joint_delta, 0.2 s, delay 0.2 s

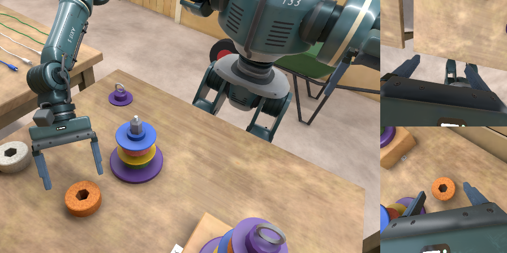R joints 92 35 -115 67 -46 35 -49, 648 -161 80, 38 56 -74, 83 -56 0, 92. L joints -10 119 37 126 -52 91 -131, 303 280 303, 0 0 -100, 0 -100 0, 110. Torso joints 379. Base. Camera 814 147 567, -65 -27 -71, -50 86 14

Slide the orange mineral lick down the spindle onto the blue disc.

R465475509468501489485500 B500500500
